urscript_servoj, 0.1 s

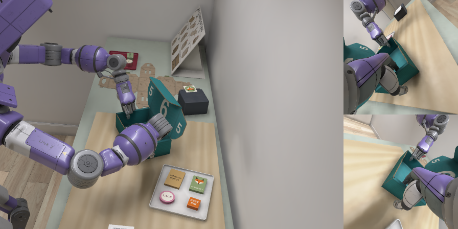R joints 85 39 -55 73 93 -75 -70, 579 -169 75, 16 -2 -99, -1 100 -2, 25, tips 15 19 124, 15 74 125, 6 43 75, -10 40 66. L joints 89 34 -65 78 92 -68 -58, 572 88 74, 15 3 -99, 0 100 3, 24, tips 15 -19 124, 15 -73 125, 6 -43 74, -10 -41 66. Torso joints 446. Base. Camera 129 -1167 1038, 38 72 -58, 91 -40 10
servoj([1.4783, 0.6804, -0.9570, 1.2785, 1.6280, -1.3043, -1.2248]) # right
rq_move(190) # right
set_thumb([0.015, 0.019, 0.124]) # right
set_index([0.015, 0.074, 0.125]) # right
set_middle([0.006, 0.043, 0.075]) # right
set_ring([-0.010, 0.040, 0.066]) # right
servoj([1.5587, 0.5878, -1.1316, 1.3548, 1.5983, -1.1814, -1.0189]) # left
rq_move(191) # left
set_thumb([0.015, -0.019, 0.124]) # left
set_index([0.015, -0.073, 0.125]) # left
set_middle([0.006, -0.043, 0.074]) # left
set_ring([-0.010, -0.041, 0.066]) # left
set_torso([0.446])
set_base([0.000, 0.000, 0.0000])

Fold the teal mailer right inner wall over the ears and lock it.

servoj([1.4838, 0.6689, -0.9623, 1.2906, 1.6135, -1.3020, -1.1968]) # right
rq_move(164) # right
set_thumb([0.015, 0.011, 0.124]) # right
set_index([0.015, 0.079, 0.125]) # right
set_middle([0.006, 0.044, 0.075]) # right
set_ring([-0.010, 0.041, 0.065]) # right
servoj([1.5644, 0.5734, -1.1343, 1.3550, 1.5881, -1.1819, -1.0006]) # left
rq_move(162) # left
set_thumb([0.015, -0.011, 0.124]) # left
set_index([0.015, -0.080, 0.125]) # left
set_middle([0.006, -0.043, 0.075]) # left
set_base([0.000, 0.000, 0.0003])
